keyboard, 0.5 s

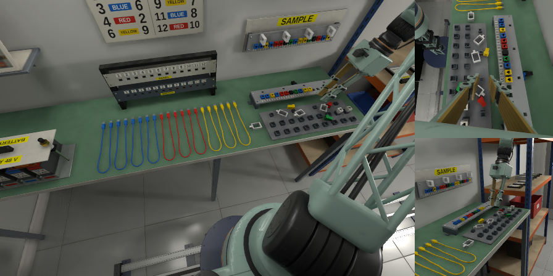R 568 634 665, -40 91 -6, -5 5 100, 31. Base. Camera 1579, 0 84 55, 100 0 0

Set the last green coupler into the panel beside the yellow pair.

> d5 r2 s36 i1 e3 l20
